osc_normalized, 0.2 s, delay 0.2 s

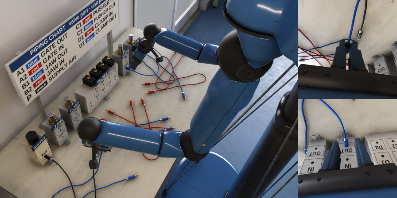R 568 -152 92, 35 3 -94, -10 100 0, 34. L 436 300 90, 9 -30 -95, 95 30 0, 12. Base. Camera 42 733 1030, 29 -59 -76, -87 -49 4

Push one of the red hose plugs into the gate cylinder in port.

[-0.156, 0.036, -0.001, 0.000, -0.001, 0.320, 0.28, 0.187, 0.021, 0.014, -0.002, 0.005, 0.481, 0.85, 0.000, 0.000, 0.000]
